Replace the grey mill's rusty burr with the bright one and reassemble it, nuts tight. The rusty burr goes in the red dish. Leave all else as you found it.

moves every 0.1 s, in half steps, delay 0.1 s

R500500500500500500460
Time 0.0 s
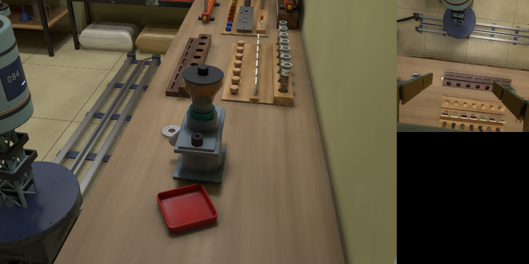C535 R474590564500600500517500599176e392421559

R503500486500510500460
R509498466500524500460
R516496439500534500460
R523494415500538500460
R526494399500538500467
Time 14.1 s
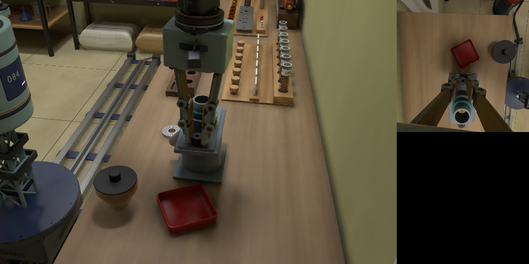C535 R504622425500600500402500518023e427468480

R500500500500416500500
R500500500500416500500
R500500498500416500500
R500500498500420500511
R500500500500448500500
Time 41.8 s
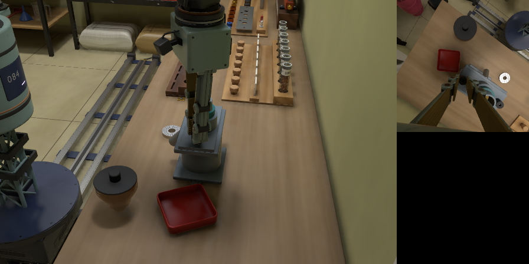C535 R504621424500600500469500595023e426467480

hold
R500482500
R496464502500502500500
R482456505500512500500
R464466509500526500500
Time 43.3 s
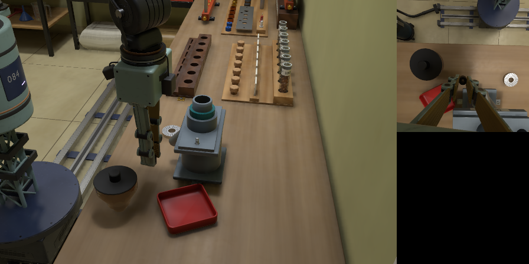C535 R476644430500600500529500596023e420465476

R492548502498526500500
R498530500498518500500
R500512500
hold
R500500500500500500500
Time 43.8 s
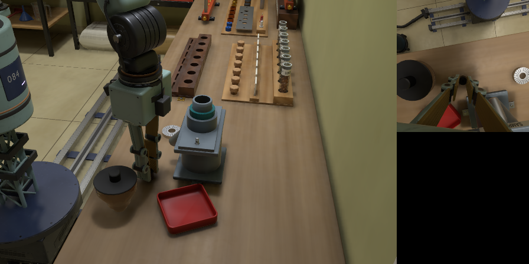C535 R474653431500600500545500589023e424471472

hold
R500500500500500500513
hold
hold
hold
hold
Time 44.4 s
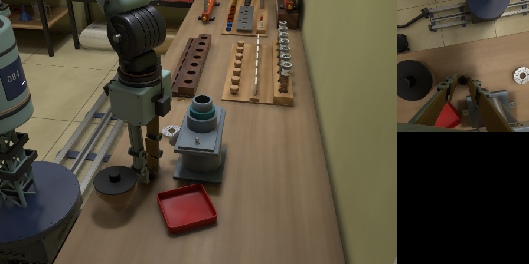C535 R474653431500600500545500589036e424471472

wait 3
R500480500
R500456500500502500500
R504424504500512500500
R510406508502522500500
R517398517502528500500
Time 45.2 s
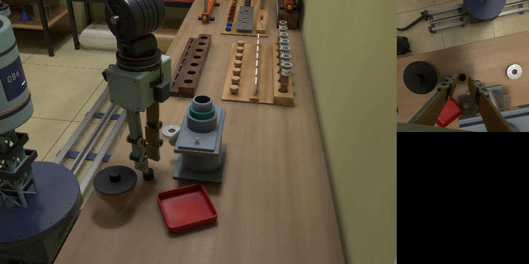C535 R475643431500600499550500587036e420465475

R527398523500528500500
R537402531500528502500
R543402536502528502500
R545406538502530502500
R548414542502530500500
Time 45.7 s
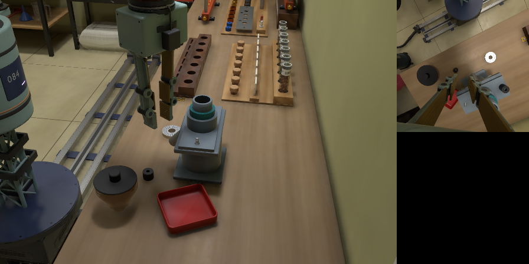C535 R483616438500600499570500571036e414451488

R558430552502528500500
R570452561502528500500
R579478569502528500500
R581496571502528500500
R572514563502528500500
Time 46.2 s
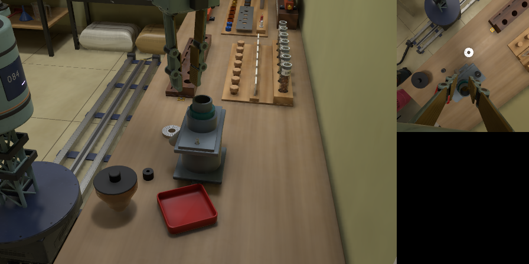C535 R499603453500600499586500551036e416447500

R556528550502528500500
R533552529502528498500
R516570513500526496500
R506572504500516496500
R502556502
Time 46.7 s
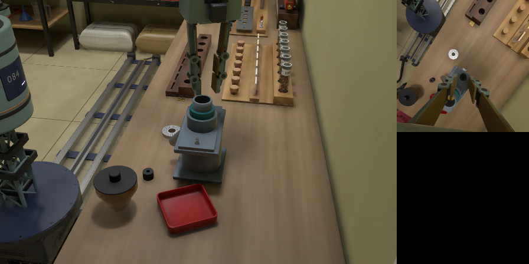C535 R510614462499600499596501529036e427455503

R500538500
R500528498
R500514500
hold
hold
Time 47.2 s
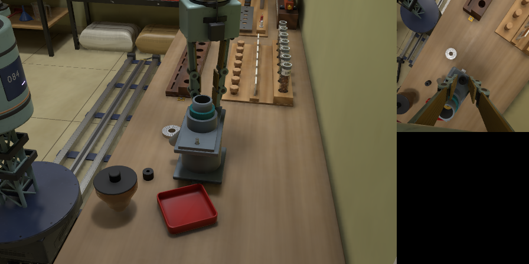C535 R510622462500600500596500528036e431459501

R500500500500500500464
hold
hold
hold
hold
hold
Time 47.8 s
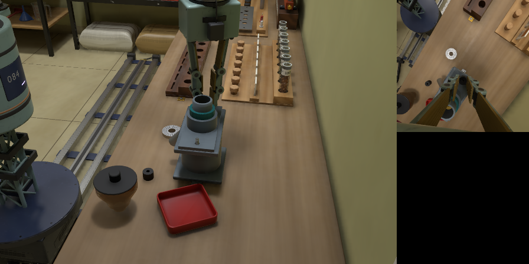C535 R510622462500600500596500528024e431459501

hold
hold
R502500500500466500500
R502500500500432500500
R502500500500412500500
R502500500500412500500
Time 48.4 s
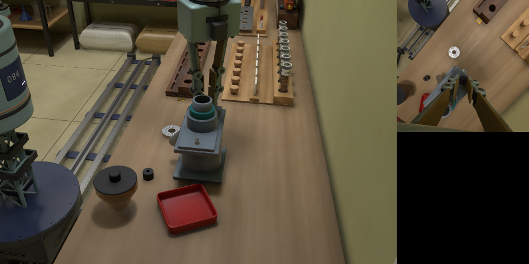C535 R510622462500600500587500549023e431459501

R502502500500412500500
R502502500500412500500
R502502500500412500500
R502502500500412500500
R502502500500412500500
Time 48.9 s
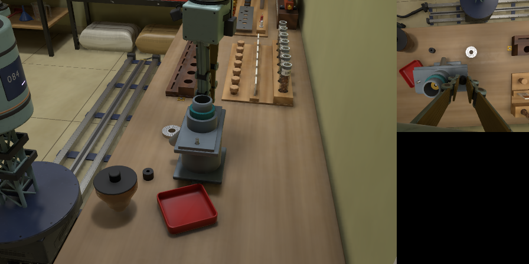C535 R510622462500600500527500596023e431459501

R502502500500412500500
R502502500500412500500
R502502500500412500500
R502502500500412500500
R502502500500412500500
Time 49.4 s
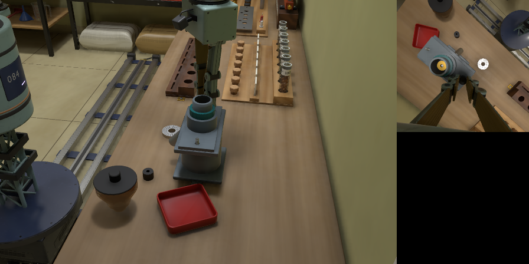C535 R510622462500600500451500587023e431459501

R502502500500412500500
R502502500500412500500
R502502500500414500500
R502502500500412500500
R502502500500412500500
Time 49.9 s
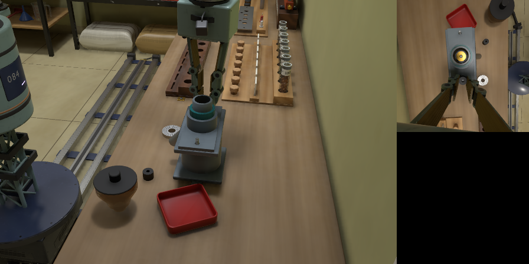C535 R510622462500600500404500528023e431459501

R502502500500412500500
R502502500500412500500
R502502500500412500500
R502502500500412500500
R502502500500418500511
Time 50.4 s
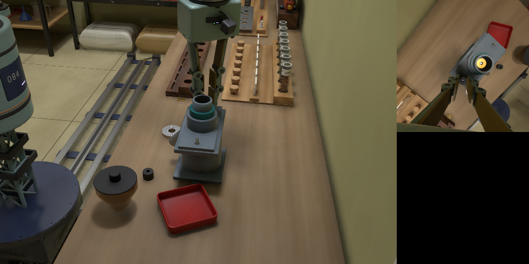C535 R510622462500600500413500452023e431459501

R502502500500448500500
R502502500500480500500
hold
R498500500500500500500
hold
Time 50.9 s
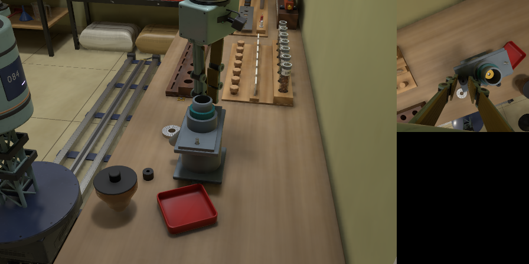C535 R510622462500600500438500422034e431459501

hold
hold
R500500500500534500500
R500500500500568500500
R500500500500584500500
R500500500500586500500
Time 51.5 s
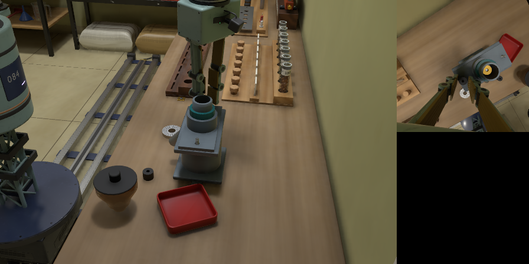C535 R510622462500600500421500438034e431459501

R500500500500586500500
R500500500500586500500
R500500500500586500500
R500500500500584500500
R500500500500584500500
